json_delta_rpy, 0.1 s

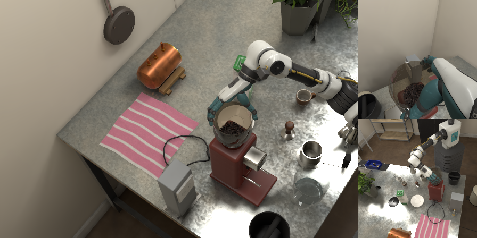R 437 -485 393, 3 58 -81, 100 -1 3, 96, tips 18 -19 119, 23 118 114, 5 116 120, -12 114 117, -29 114 96. Camera 569 232 1629, 3 -52 -85, -99 13 -11

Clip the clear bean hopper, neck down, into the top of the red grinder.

{"arm": {"position": {"x": 0.5, "y": -1.3, "z": -2.2}}}
